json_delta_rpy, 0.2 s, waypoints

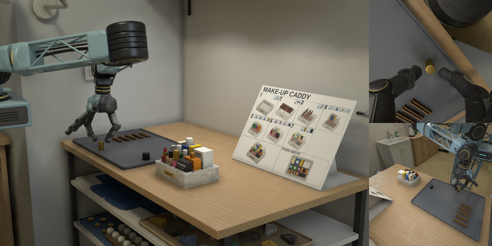R 483 109 59, -6 5 -100, -77 64 8, 30, tips 0 -28 176, 30 125 157, 0 25 178, -30 124 157. Camera -156 -1680 544, 48 85 -22, 87 -50 -1

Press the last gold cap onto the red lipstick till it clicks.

{"arm": {"position": {"x": 0.1, "y": 0.0, "z": -11.1}, "thumb": {"thumb_x": 0.0, "thumb_y": 0.4, "thumb_z": -0.1}, "index": {"index_x": 0.0, "index_y": 0.1, "index_z": 0.6}, "middle": {"middle_x": 0.0, "middle_y": -0.7, "middle_z": -0.1}, "ring": {"ring_x": 0.0, "ring_y": 0.3, "ring_z": -0.3}}}
